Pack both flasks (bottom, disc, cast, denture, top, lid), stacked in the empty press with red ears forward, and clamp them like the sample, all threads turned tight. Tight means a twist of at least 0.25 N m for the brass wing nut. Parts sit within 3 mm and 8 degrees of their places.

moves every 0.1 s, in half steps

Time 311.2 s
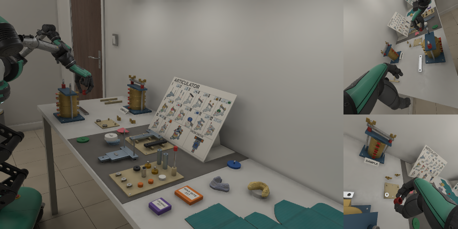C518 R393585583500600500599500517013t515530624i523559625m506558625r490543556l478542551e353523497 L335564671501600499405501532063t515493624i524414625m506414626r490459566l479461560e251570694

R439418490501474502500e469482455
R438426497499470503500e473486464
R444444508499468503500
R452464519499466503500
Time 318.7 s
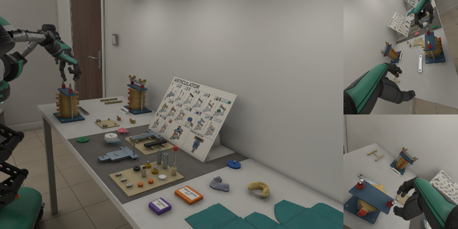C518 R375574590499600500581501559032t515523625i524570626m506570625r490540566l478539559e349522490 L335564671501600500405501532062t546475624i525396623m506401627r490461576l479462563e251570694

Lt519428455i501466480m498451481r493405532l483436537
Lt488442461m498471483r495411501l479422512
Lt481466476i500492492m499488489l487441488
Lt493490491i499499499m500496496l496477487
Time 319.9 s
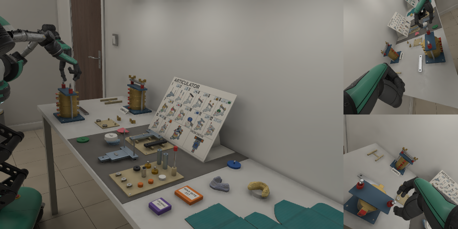C518 R375574590499600500581501559032t515523625i524570626m506570625r490540566l478539559e349522490 L335564671501600499405501532000t524454581i517450625m506456576r490460571l477461563e251570694

R505498496500496500500 L505508496t497501499i500502499m500501498r500500495l500500496
R516496488500490500500 L512524488499502498500
R532494475500482500500 L524546477497504495500t499501499r500500498l500500499
R545492465500474500500 L535568467496504491500i500498501
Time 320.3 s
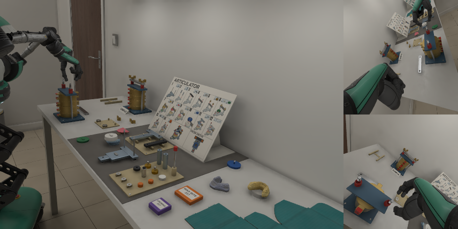C518 R378573587499600499576501565032t515523625i524570626m506570625r490540566l478539559e350525486 L338569669502600499406503533000t521456580i518454624m506457574r490460566l477461560e250571693

R555490458502470499500 L543582461497506488500i500498501
R559490456502466499500 L544586458496506487500
R562490454500464500500e503538470 L544586458494506487500
R562488454500464500500e504530480 L545586460494506487500
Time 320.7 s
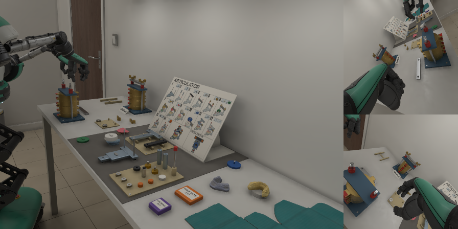C518 R391571578499600500559501581032t515523625i524570626m506570625r490540566l478539559e351534478 L348587660510599495408511537000t521456580i518452625m506457574r490460566l478461560e246574692

R561488452500464500500 L547586459496506487500e507504501
R561488452500464500500 L546586457496506487500
R561490452500462500500 L544586458496506487500
R561490452500462500500 L543584461495506489500
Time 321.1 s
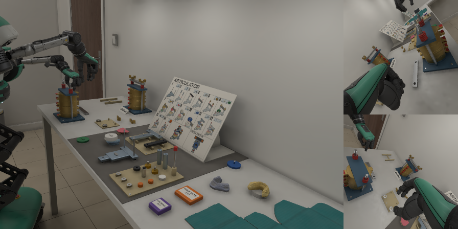C518 R404569568498600500535501594032t515523625i524570626m506570625r490540566l478539559e353540477 L358605651518598491411520541000t521456580i518452625m506457574r490460566l478461560e249573693

R562490454500464500500 L537572466495504489500
R562488454501464497500 L526552476498504492500
R555490458501466497500 L517532485499502494500
R541492466500472500500e517496534 L511518490
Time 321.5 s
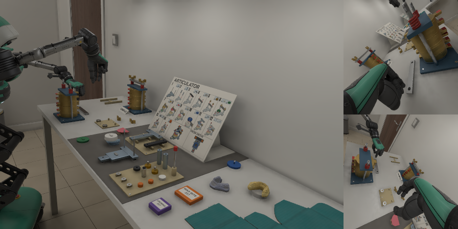C518 R417567559498600500510500600032t515523625i524570626m506570625r490540566l478539559e358543483 L365617646523597489413525543000t521456580i518452625m506457574r490460566l478461560e256569695

R531494476500480500500e512492530 L506510495
R524494481499486498500e511500523 L504506498499500498500
R516498488499492498500e511504517 L502504499
L501502497
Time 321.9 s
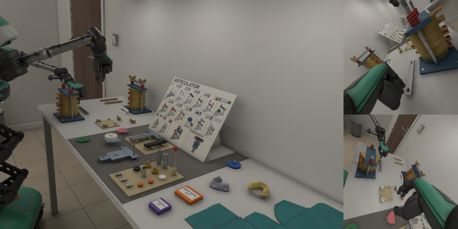C518 R422566555498600500498500600032t515523625i524570626m506570625r490540566l478539559e360543488 L366618645524596488414527543000t521456580i518452625m506457574r490460566l478461560e257568696

hold
hold
hold
hold
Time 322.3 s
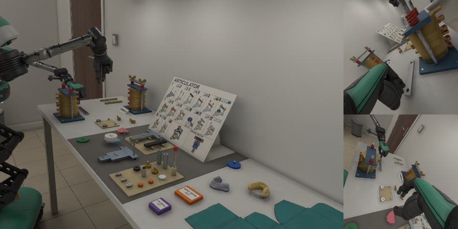C518 R422566555499600500498500600032t515523625i524570626m506570625r490540566l478539559e360543488 L366619645524596488414527543000t521456580i518452625m506457574r490460566l478461560e257569696

L499508503500502500500
L500516504
L500520504
L498520505
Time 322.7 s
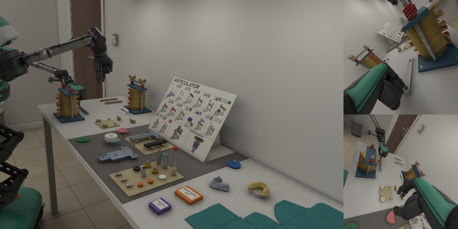C518 R422566555499600500498500600032t515523625i524570626m506570625r490540566l478539559e360543488 L366622646524596488414527543000t521456580i518452625m506457574r490460566l478461560e258569696

L499516503
L500510500
L500508500
L500506500
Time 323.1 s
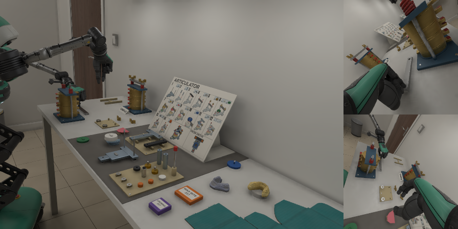C518 R422566554499600500498500600032t515523625i524570626m506570625r490540566l478539559e360543488 L366624646524596488414527543000t521456580i518453624m506457574r490460566l478461560e258569696

hold
hold
Li499499500
hold
hold
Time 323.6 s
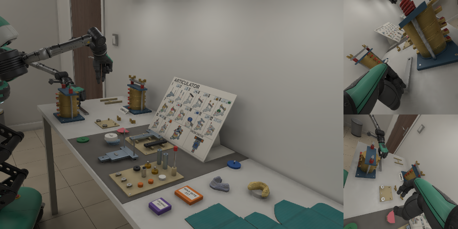C518 R422566554499600500498500600032t515523625i524570626m506570625r490540566l478539559e360543488 L366624646524596488414527543000t521456580i517452624m506457574r490460566l478461560e258568696

L498506501i499499501
Li499498501
L497504504i500499500
L499504507
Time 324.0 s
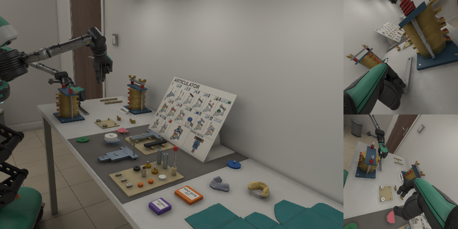C518 R422566554499600500498500600032t515523625i524570626m506570625r490540566l478539559e360543488 L366624646524596488414527543000t521456580i517451625m506457574r490460566l478461560e258569696

L499504512500498500500
L500504518500496500500i499497501
L498504523501494502500
L497506530501494502500
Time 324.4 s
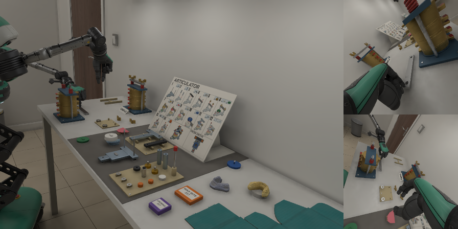C518 R422566554499600500498500600032t515523625i524570626m506570625r490540566l478539559e360543488 L366624649525596488413527541000t521456580i516448626m506457574r490460566l478461560e256569695

L496506538501494502500
L496502542500492500500i500502499
L496498542500492500500i501505498
L495498545500492500500i501504499
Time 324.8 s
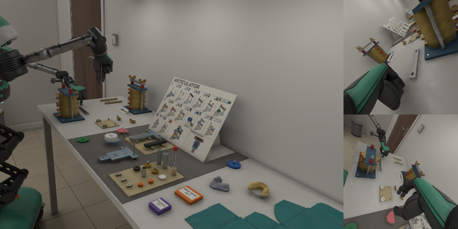C518 R422566555499600500498500600032t515523625i524570626m506570625r490540566l478539559e360543488 L365625658525596490411527536000t521456580i517451624m506457574r490460566l478461560e252571694

L495498545500492500500i501504499
L496500542500490500500
L496500542501490502500i499500500
L496500542501492502500i499498501
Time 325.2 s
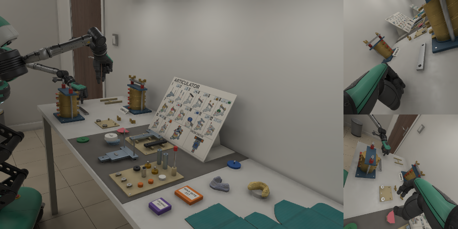C518 R422566555499600500498500600032t515523625i524570626m506570625r490540566l478539559e360543488 L364625668525596491408526530000t521456580i517453624m506457574r490460566l478461560e248572693

L496500538500494500500
L497500530500494500500
L498498523
L497498517500496500500
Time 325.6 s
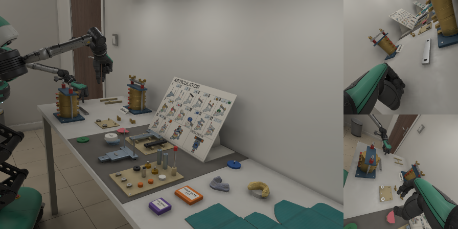C518 R422566555499600500498500600032t515523625i524570626m506570625r490540566l478539559e360543488 L363625674525596492407526527000t521456580i517453624m506457574r490460566l478461560e247572692

L499498512
L499498507500498500500
L500494504500498500500
L500490500500494500500
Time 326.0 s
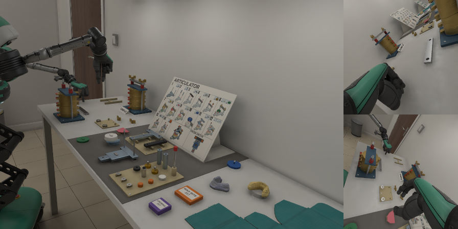C518 R422566555499600500498500600032t515523625i524570626m506570625r490540566l478539559e360543488 L363624675525596492407526525000t521456580i517453624m506457574r490460566l478461560e246572692

L499484498500492500500
L499478498500490500500
L498474501500490500500
L500476500500490500500
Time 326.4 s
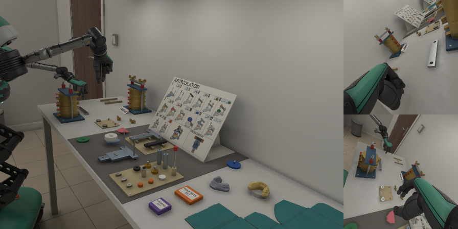C518 R422566555499600500498500600032t515523625i524570626m506570625r490540566l478539559e360543488 L363620675526596494405527519000t521456580i517453624m506457574r490460566l478461560e244572691

L500482500500492500500
L500486500500494500500
L499492498
L499494498500498500500
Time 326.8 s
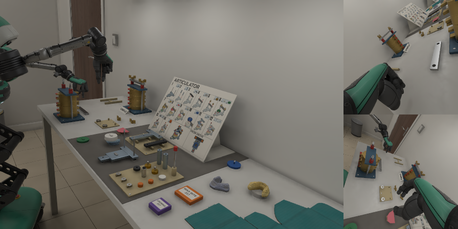C518 R422566555499600500498500600032t515523625i524570626m506570625r490540566l478539559e360543488 L363617675526596495405527515000t521456580i517453624m506457574r490460566l478461560e244572691

hold
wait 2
Lt500499502i500497501m500500501
L500500500t499501515i499482504m499499511
Lt497517537i501462504m498490532
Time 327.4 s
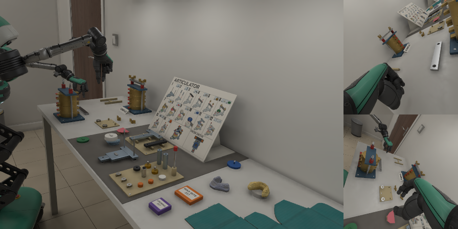C518 R422566555499600500498500600032t515523625i524570626m506570625r490540566l478539559e360543488 L363617675526596495405527514000t521455584i517448626m506457577r490460566l478461560e244572691

Lt495545541i504456501m499461546l501500500
Lt496551527i505463498m501441538
Lt497539507i505478497m502455518
Lt499519498i504484496m502475502
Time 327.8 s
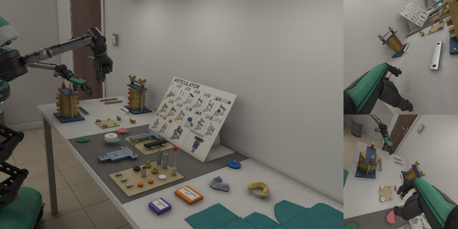C518 R422566555499600500498500600032t515523625i524570626m506570625r490540566l478539559e360543488 L363617675526596495405526514090t516507624i522401626m506402626r490460566l478461560e244572691

Lm500489499
hold
Lm500496500
hold
L500490500t500490501i500505501m500506500
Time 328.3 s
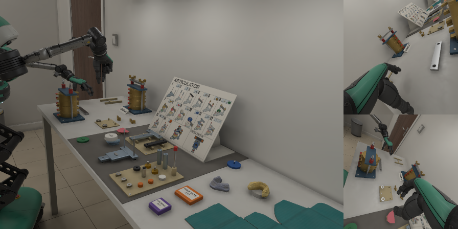C518 R422566555499600500498500600032t515523625i524570626m506570625r490540566l478539559e360543488 L363617675526596495405526514096t515512623i524394624m506394625r490460566l478461560e244572691

L499472498t500485501i500511501m500512500
L503452488497494504500t500485501i500513501m500512500
L505442469493484508500t500488500i500511500m500512500
L508448452487478511500t500487500i500511500m500512500
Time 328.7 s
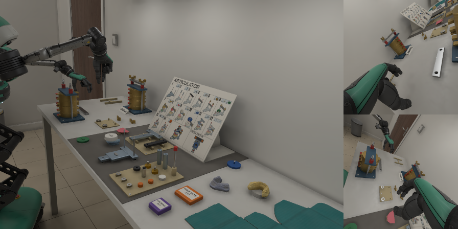C518 R422566555499600500498500600032t515523625i524570626m506570625r490540566l478539559e360543488 L363608672524597494403524509072t515495625i524408626m506407625r490460566l478461560e245571692

L508468443486474512500t500487500i500511500m500512500
L509488440486474513500t500494500i500511500m500512500
L509498442485474514500t500497500i500505500m500505500
L509506442484474512500t500498500i500505500m500505500
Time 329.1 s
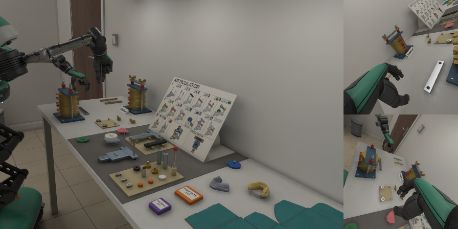C518 R422566555499600500498500600032t515523625i524570626m506570625r490540566l478539559e360543488 L365604660516598487402515488048t515485625i524421626m506421625r490460566l478461560e254568695

L507512441484472512500i500504500m500503500
L506526444485474514500i500502500m500502500
L507542445486476512500t500490499i499506499m500505499r500499498l501499498
L507550459489482510500t500498500i500502500m500501500r500499500l501500500
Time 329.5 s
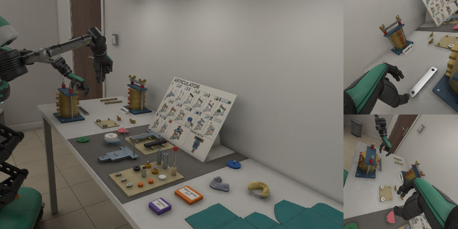C518 R422566555499600500498500600032t515523625i524570626m506570625r490540566l478539559e360543488 L366610647511597479405504469041t515481624i524425625m506425625r490460565l479461559e266564697

L503546479494490505500t500501500i501500500r500500501
L499534494i500498500l500500501
L496520497500498500500
L499512498
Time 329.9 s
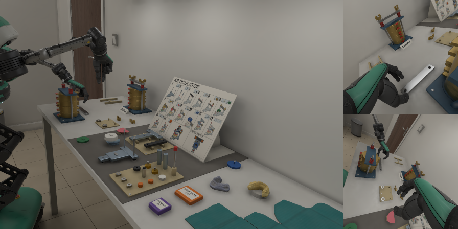C518 R422566555499600500498500600032t515523625i524570626m506570625r490540566l478539559e360543488 L367617644509597477407500464041t515482624i523425625m506425625r490460566l479461560e269564697

L500508500
L500506500
hold
L500500500
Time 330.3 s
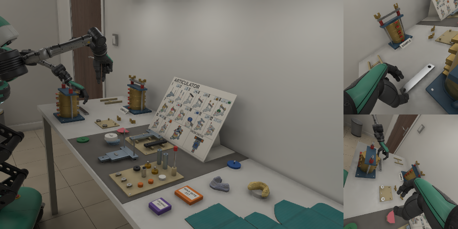C518 R422566555499600500498500600032t515523625i524570626m506570625r490540566l478539559e360543488 L367619644509597477407500464042t515482624i523425625m506425625r490460566l479461560e270564697

hold
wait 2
L498508501
L497518499
L498522501
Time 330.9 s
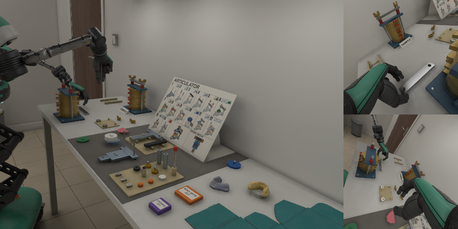C518 R422566555499600500498500600032t515523625i524570626m506570625r490540566l478539559e360543488 L367621644509597477407500464042t515482624i523425625m506425625r490460566l479461560e270565697

L500522500
L500518500
L499512498
L498508501
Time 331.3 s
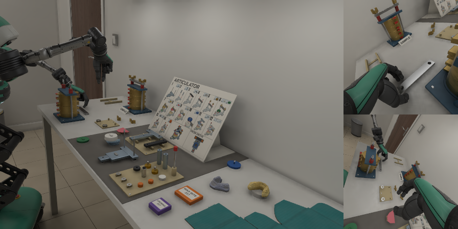C518 R422566555499600500498500600032t515523625i524570626m506570625r490540566l478539559e360543488 L367625644509597477407500464042t515482624i523425625m506425625r490460566l479461560e271565697

L498506501
hold
hold
L500502500t500494500i500504500m500504500
hold
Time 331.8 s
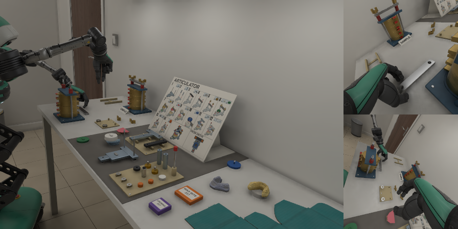C518 R422566554499600500498500600032t515523625i524570626m506570625r490540566l478539559e360543488 L367625644510597477407501464037t515479624i523427625m506426625r490460566l479461560e271565697

Li500504500m500504500
Lt500495500i500504500m500504500
Li500504500m500504500
Lt500496500i500504500m500504500
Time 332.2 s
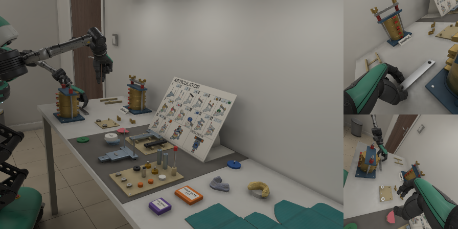C518 R422566555499600500498500600032t515523625i524570626m506570625r490540566l478539559e360543488 L367625644510597477407501464027t515474624i523432625m506431625r490460566l479461560e271565697

Lt500496500i500504500m500504501
Lt499500500i500504500m500504501
Li500499500m500504501
Lm500505500
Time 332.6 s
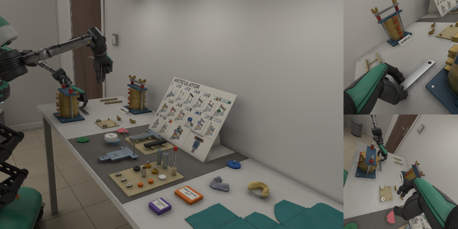C518 R422566555499600500498500600032t515523625i524570626m506570625r490540566l478539559e360543488 L367625644510597477407501464024t515474625i523433626m506435625r490460566l479461560e271565697

Lm500505500
Lm500505500
Lt500496499i500502500m500501500
Lt501489497i500505499m499503498r500500498l500500498
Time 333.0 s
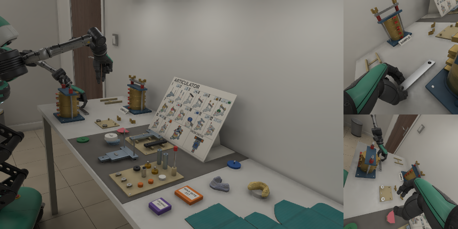C518 R422566555499600500498500600032t515523625i524570626m506570625r490540566l478539559e360543488 L367625644510597477407501464023t515474624i523433625m507438625r490460566l479461560e271565697

Lt501482495i499508498m499506497r500500497
Lt501482495i499507498m499508497l501500497
Li499507498r500500497
Lm500508497r500500497l501499497
